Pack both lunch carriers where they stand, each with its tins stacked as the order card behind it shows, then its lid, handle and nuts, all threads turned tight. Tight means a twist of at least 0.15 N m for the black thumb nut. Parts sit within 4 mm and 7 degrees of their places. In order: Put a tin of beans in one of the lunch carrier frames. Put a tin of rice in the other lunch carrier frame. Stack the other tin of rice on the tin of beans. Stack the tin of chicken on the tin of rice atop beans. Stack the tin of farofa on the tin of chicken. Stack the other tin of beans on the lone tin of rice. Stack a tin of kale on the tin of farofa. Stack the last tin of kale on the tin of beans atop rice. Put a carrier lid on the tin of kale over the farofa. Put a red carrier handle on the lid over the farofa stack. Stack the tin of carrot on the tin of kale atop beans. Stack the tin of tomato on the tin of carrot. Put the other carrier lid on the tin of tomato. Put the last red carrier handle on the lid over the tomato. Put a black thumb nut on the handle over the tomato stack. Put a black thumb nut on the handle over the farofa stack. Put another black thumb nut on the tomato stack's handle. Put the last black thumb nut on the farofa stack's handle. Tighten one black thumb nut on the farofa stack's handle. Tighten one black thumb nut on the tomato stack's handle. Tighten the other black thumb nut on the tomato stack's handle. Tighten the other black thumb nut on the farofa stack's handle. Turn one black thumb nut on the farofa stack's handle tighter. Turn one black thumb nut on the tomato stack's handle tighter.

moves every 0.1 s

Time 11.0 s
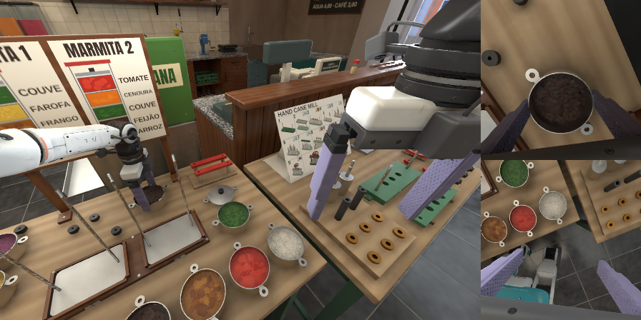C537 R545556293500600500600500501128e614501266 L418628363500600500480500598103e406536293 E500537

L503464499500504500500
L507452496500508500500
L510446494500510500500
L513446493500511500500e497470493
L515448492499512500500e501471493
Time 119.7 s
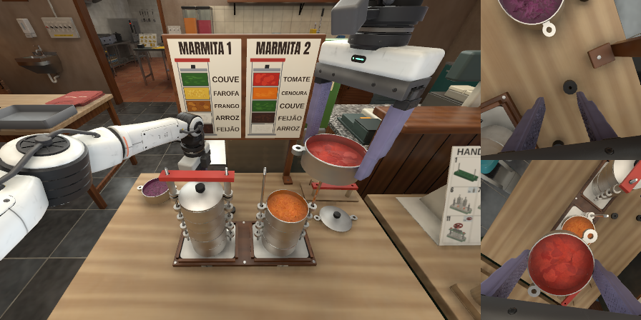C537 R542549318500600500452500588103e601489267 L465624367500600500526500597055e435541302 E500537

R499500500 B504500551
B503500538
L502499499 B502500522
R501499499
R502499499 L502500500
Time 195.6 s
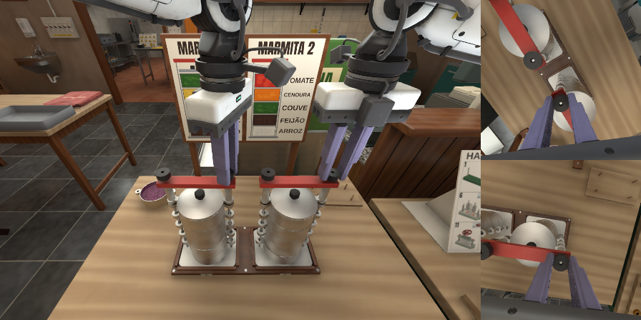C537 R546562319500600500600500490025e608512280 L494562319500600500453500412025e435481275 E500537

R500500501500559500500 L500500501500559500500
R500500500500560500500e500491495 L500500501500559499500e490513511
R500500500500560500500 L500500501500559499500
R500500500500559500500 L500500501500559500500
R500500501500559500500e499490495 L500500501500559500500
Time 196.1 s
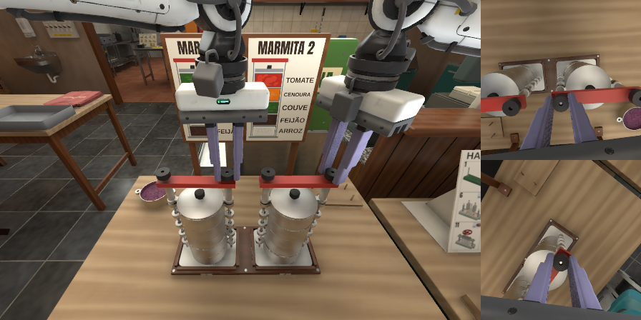C537 R546562319500600500535500406025e607508278 L494562319499600500400499504025e429489282 E500537

R500500500500559500500 L501500500500559499500
R500500500500559500500 L501500500500559499500
R500500500500559500500e499489495 L501500501500559500500e496512509
R500500500500560500500 L501500500500560500500
R500500500500560500500 L501500500500560500500
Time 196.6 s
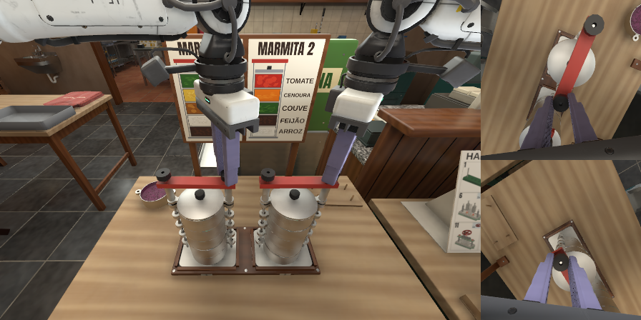C537 R546562319500600500430500428025e607503275 L494562319500600500460499592025e426497287 E500537

R500500500500559500500e497489494 L501500500499559500500
R500500500500559500500 L501500500499559500500e499512506
R500500500500559500500 L501500500500559500500
R500500500500559500500 L501500500500559500500
R500500500500559500500e495487493 L501500500499560500500
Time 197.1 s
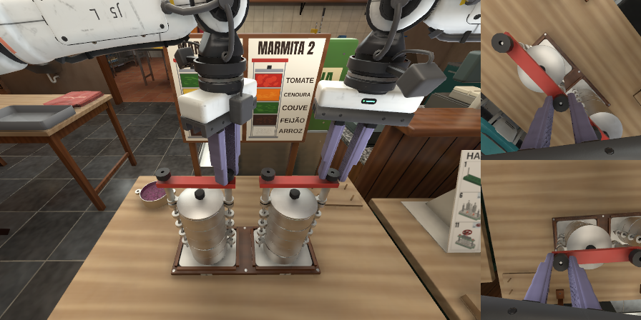C537 R546562319500600500405500531025e605497272 L494562319500600500565500576025e424504291 E500537

R500500500500559500500 L501500500499560500500
R500500500500559500500 L501500499500559500500e501508504
R500500500500559500500 L501500499500559500500
R500500500500560500500 L501500500500559500500
R500500500500555500512e491485492 L500500500500555500512
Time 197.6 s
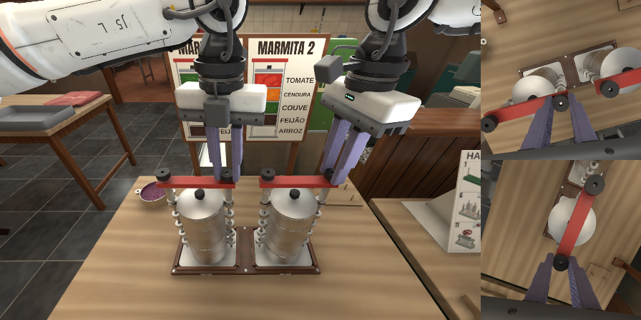C537 R546562319500600500486500599025e602490269 L494562319500600500597500476025e425510294 E500537

R500500500500534500500 L500500500500534500500
hold
hold
R500500500500495500500 L500500500500496500500
R500500500500475500500 L500500500500475500500
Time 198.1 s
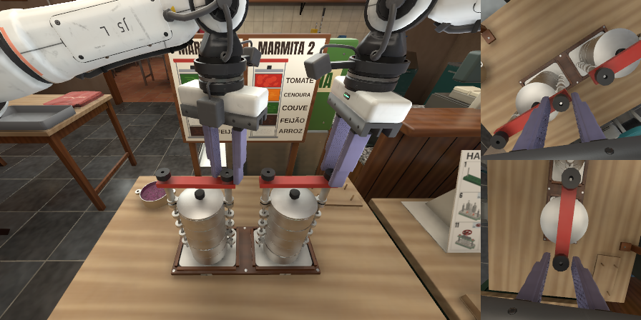C537 R546562319500600500498500600037e600487267 L494562319500600500593500464037e425512294 E500537

R500500500500453500500 L500500500500453501500e500490496
R500500500500443500500 L500501499500443501500
R500501500500441500500 L501500499500441500500
R500501501500440500500e506513506 L500500500500441499500e499488494
R500500500500441500500 L500500501500441500500
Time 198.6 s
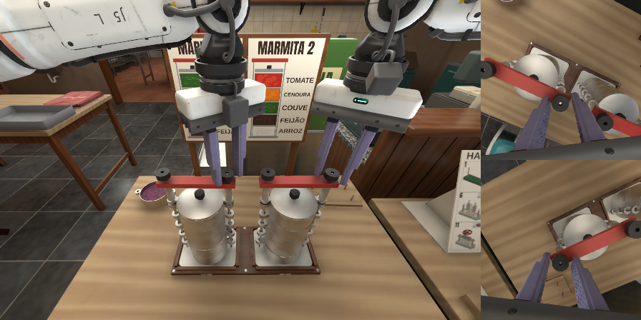C537 R546562319500600500411500546037e604494271 L494562319500600500576500564037e425506292 E500537

R500499500500441500500 L500499500500441500500
R500500500501441500500 L500500500500441500500
R500500500500441500500e504510505 L499500500500441500500
R500500500500441500500 L500500499500441500500
R500500500500441500500 L500500499500441500500e502485492
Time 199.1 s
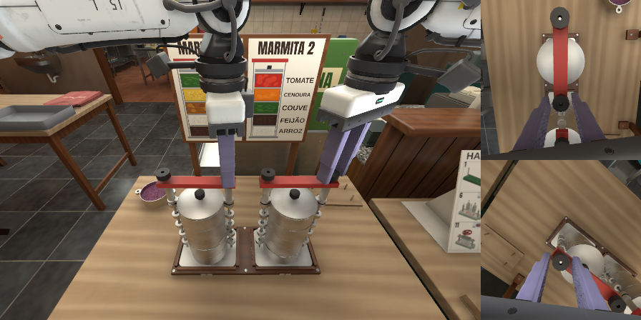C537 R546562319500600500420500440037e606501275 L494562319500600500476500597037e425500289 E500537

R500501500500441500500 L501500500500441500500
R500500500500441500500e502508504 L501500500500441500500
R500500500500441500500 L500500500500441500500
R500500500500441500500 L500499500501441500500
R500500500500441500500 L500500500501441500500e506484488
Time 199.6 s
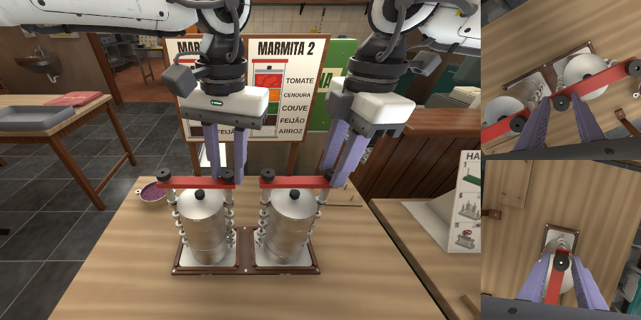C537 R546562319500600500519500402037e608507277 L494562319500600500402500520037e427493284 E500537

R500500500500441500500e500507503 L500500500500441500500
R500500500500441499500 L500500500500441500500
R500500500500441499500 L500499500500441500500
R500501500500441500500 L500500500500441500500
R501500500500441500500e501507503 L500500500500441500500e512484486
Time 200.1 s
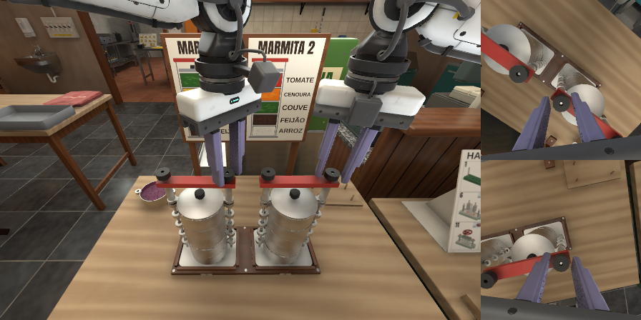C537 R546562319500600500596500474037e608512280 L494562319500600500439500421037e432484278 E500537

R500500500500441500500 L500500500500441500500
R500500500500441500500 L500499500500441500500
R500500500500445500483e499505503 L500500500500445500483
R500500500500466499500 L500500500500466500500
R500500500500488499500 L500500500500488500500
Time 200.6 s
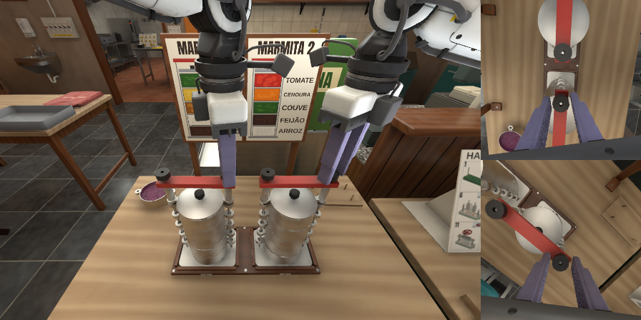C537 R546562319500600500583500556037e608515281 L494562319500600500521500402026e438477271 E500537

R499500500500498500500
hold
hold
hold
R500500500500500500491 L500500500500500500490
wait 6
R500500500500525500500 L500500500500525500500
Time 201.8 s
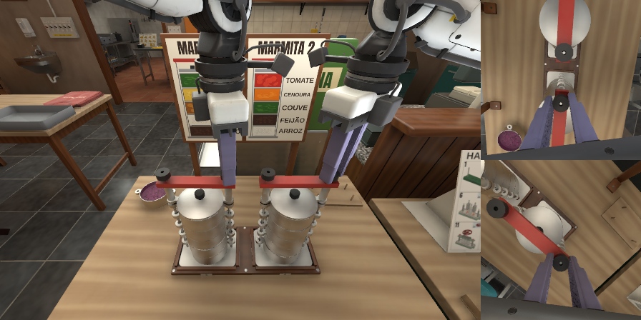C537 R546562319500600500585500553026e608515281 L494562319500600500517500401026e438477271 E500537

R500500500500550500500 L500500500500550500500
R500500500500558500500e501492496 L500500500500559500500
R500500500500559501500 L500500500500559500500
R500500500500559500500 L500500500500559500500
R500500500500559500500e500491495 L500500501500559500500e491514511
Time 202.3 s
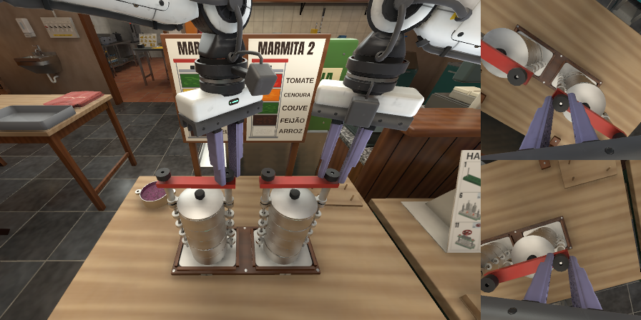C537 R546562319500600500586499448026e608511280 L494562319500600500419500441026e431485279 E500537

R500500500501560501500 L500500501500559500500
R500500500500560500500 L500500500500559500500
R500500500500559500500e499489495 L500500501500559500500
R500500500501559500500 L500500501500559500500
R500500500500559500500 L501501501500559500500e496513509
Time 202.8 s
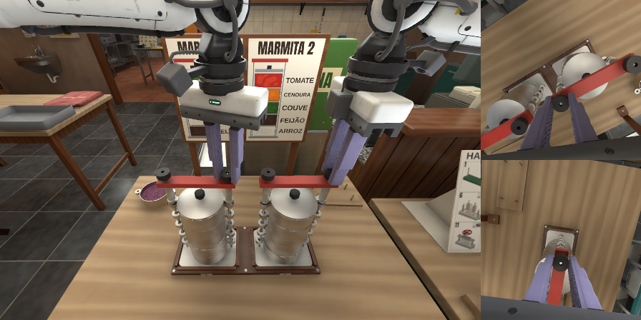C537 R546562319500600500490500400026e607506277 L494562319500600500412500547026e427493285 E500537

R500500500500559500500 L501501501500559500500
R500500500501559500500 L501501501500559500500
R499501501500559500500e497488494 L501501501500560500500
R500501501500560500500 L501501500500560500500
R500501501500560500500 L501501500500559500500e499511506
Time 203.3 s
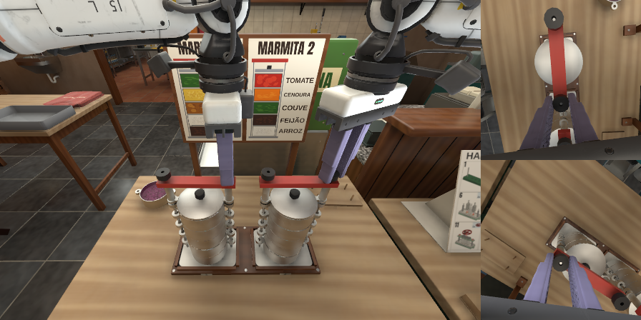C537 R546562319500600500406500466026e606500274 L494562319500600500504500600026e425501289 E500537

R500501501500559500500 L501501500500559500500
R500501501500559500500 L501501500500559500500
R500501501500559500500e495486493 L501501500500559500500
R500501501500559500500 L501501500499560500500
R500501501500559500500 L501501499499560500500e500509504
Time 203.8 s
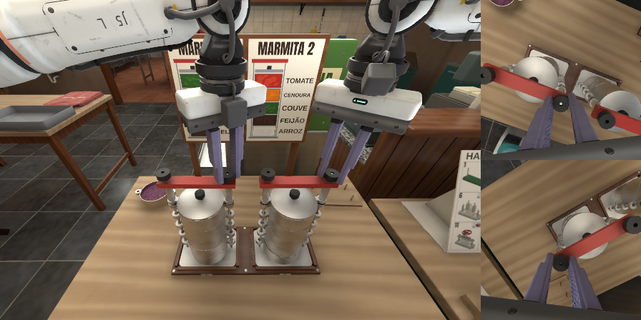C537 R546562319500600500428500569026e604494271 L494562319500600500592500540026e425507293 E500537

R500501500500560500500 L501501499499559500500
R500501500500560500500 L501501499499559500500
R500501500500555500511e491486493 L500501499500555500511
R500501500500533500500 L500501499500534500500
hold
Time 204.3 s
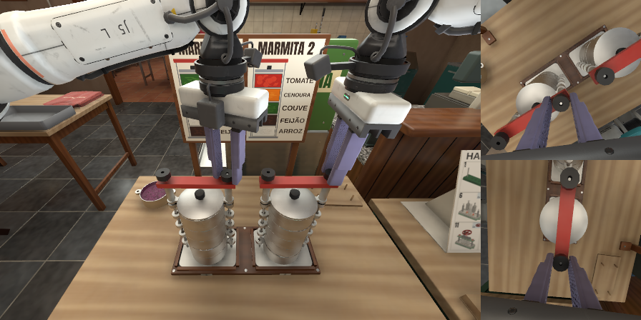C537 R546562319500600500505500600026e601488268 L494563319500600500590500457037e425512295 E500537

hold
R500500500500495500500 L500500500500496500500
R500499500500475500500 L500499500500475500500
R500500501500453500500 L500499500500453500500e500490496
R500500501500443500500 L501500500500443500500
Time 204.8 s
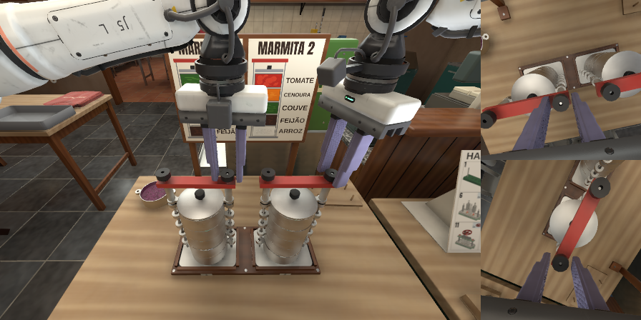C537 R546563319500600500459500591037e602491269 L494562319500600500600500503037e425510294 E500537

R500500500500441500500 L500500500500441500500
R500500500501441500500e505510505 L500500500500440500500
R500500500501441500500 L500500500500440500500e500487494
R500500499500441500500 L500500500500441499500
R500500500500441499500 L500500500500441499500
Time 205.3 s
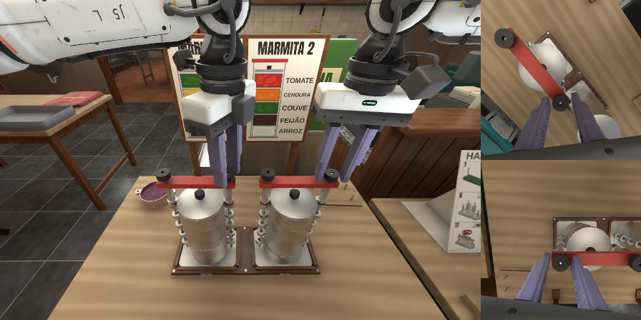C537 R546563319500600500400500503037e605497273 L494562319500600500541500591037e425504291 E500537

R500500501500441500500 L500500500500441500500
R500500500500441500500 L500500500500441500500e502486492
R501500500500441500500e503509504 L500500500500441500500
R500500499500441500500 L500500500500441500500
R499500500500441500500 L500500500500441500500
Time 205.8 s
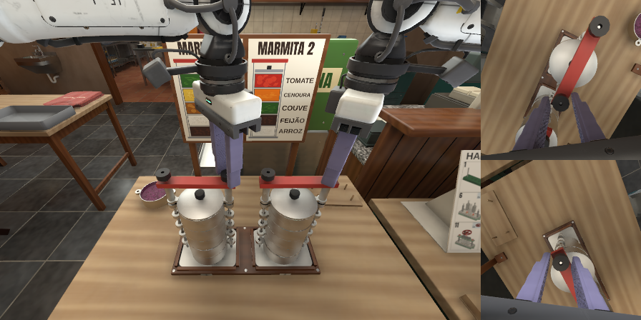C537 R546562319500600500454500411037e607504276 L494563319500600500436500577037e426497287 E500537

R500501500500441500500e501509504 L500500500500441500500
R500500500500441500500 L500500500500441500500e505485490
R500500500500441500500 L500499500500441500500
R500500500500441500500 L500499500500441500500
R500501500500441500500 L500500500500441500500
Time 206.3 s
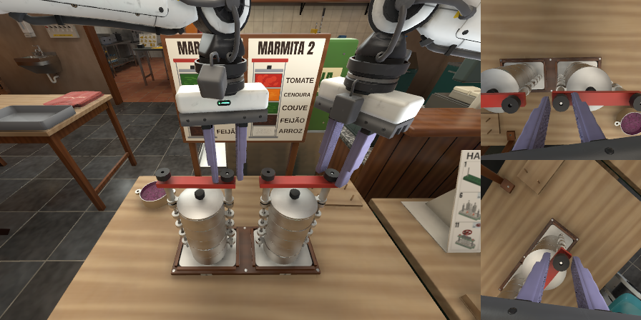C537 R546562319500600500559500419037e608509278 L494562319500600500403500476037e429490282 E500537

R500500500500441499500e500507503 L500500500500441500500e509484487
R500500500500441499500 L500500500500441501500
R500499500500441500500 L500500500500442501500
R500500500500441500500e501507503 L500500500500442500500
R500501500500441500500 L500500500500441500500
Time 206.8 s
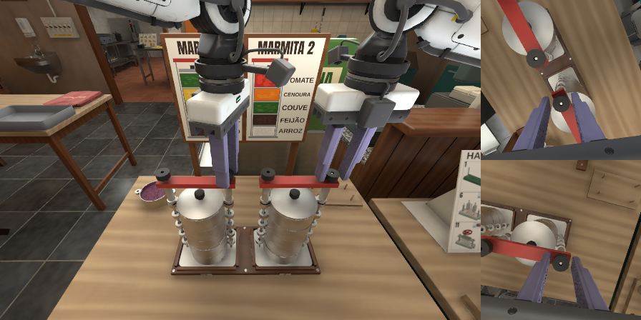C537 R546562319500600500598500518037e608514280 L494563319500600500479500402037e434481275 E500537

R500500500500445500484 L500500500500445500483
R500500500500466500500 L500500500500466500500
R500500500500488500500 L500500500500488500500
hold
hold
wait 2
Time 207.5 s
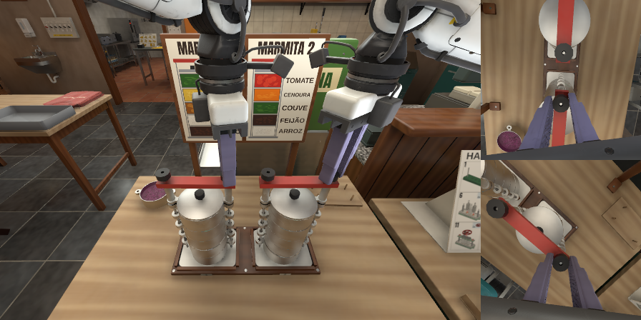C537 R546562319500600500583500556027e608516281 L494563319500600500521500402027e438478272 E500537

R500500500500500499490 L499500500500500500490
hold
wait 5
R500500500500525500500e500494497 L499500500500525501500
R500500500500550500500 L499500500500550500500
R500500500500558500500 L499500500500559500500
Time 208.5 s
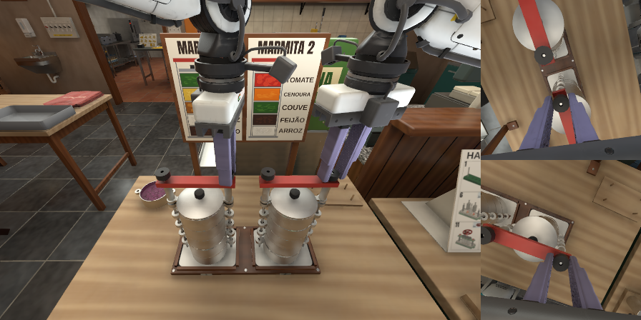C537 R546562319500600500599500512026e608514281 L494562319500600500473500404027e435480275 E500537

R500500500500559500500e500491496 L500500500500559500500e489512512
R500500500500559500500 L500500500500559500500
R500500500500559500500 L500500501500559500500
R500500500500559500500e499490496 L500500501500559500500
R500500500500559500500 L500500501500559500500
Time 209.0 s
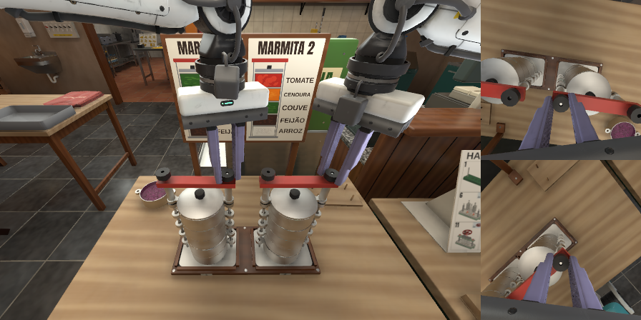C537 R546563319500600500555500416026e608510279 L494563319500600500402500482027e429488282 E500537

R500500500500559500500 L500500501500559500500
R500500500500560500500e498490496 L500500501500559500500e494513509
R500500500500560500500 L501501500500559500500
R500500500500559500500 L501501500500559500500
R500500500500559501500e497489495 L501500501500560500500
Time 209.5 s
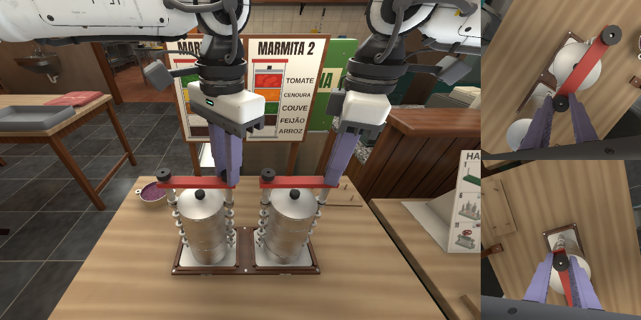C537 R546563319500600500448500414026e607505276 L494563319500600500441500580027e426497287 E500537

R500500500500559501500 L501500501500560500500
R500500500500559500500 L501500500500559500500e498511506
R500500500500559500500 L501500500500559500500
R500500500500560501500e497489494 L501500500500559500500
R500501500500560500500 L501500500499559500500
